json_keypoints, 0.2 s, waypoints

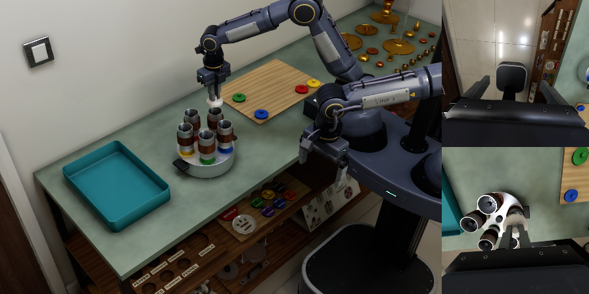R 353 -568 1047, 0 0 -100, -100 3 0, 14. L 444 -32 1129, 0 0 -100, 0 -100 0, 110. Base. Camera 1230 483 2011, -49 -57 -66, -75 66 -2
{"right": {"points": [353.0, -568.6, 1166.5, 369.6, -569.0, 1046.5, 335.6, -567.9, 1046.6]}, "left": {"points": [444.6, -32.7, 1249.2, 444.4, -97.5, 1129.1, 444.4, 32.5, 1129.3]}, "base": [0.0, 0.0, 0.000]}

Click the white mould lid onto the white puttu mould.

{"right": {"points": [353.3, -568.2, 1141.5, 362.6, -568.8, 1021.5, 342.6, -568.1, 1021.6]}, "left": {"points": [444.2, -32.7, 1249.1, 444.1, -97.6, 1129.0, 444.1, 32.4, 1129.1]}, "base": [0.7, 0.5, 0.000]}
